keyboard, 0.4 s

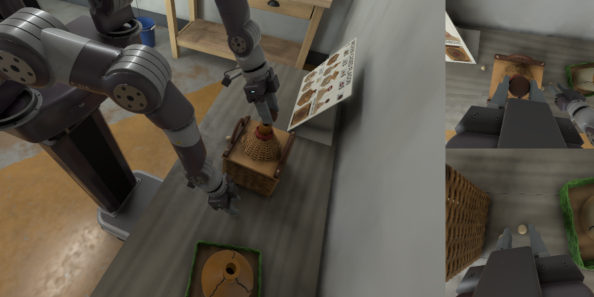R 67 703 298, 47 88 -6, -14 1 -99, 38. L 159 476 483, 43 88 -22, -46 0 -89, 43. Base. Camera 766, 3 80 60, 100 -4 0

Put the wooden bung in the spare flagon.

L> a3 f21 x10
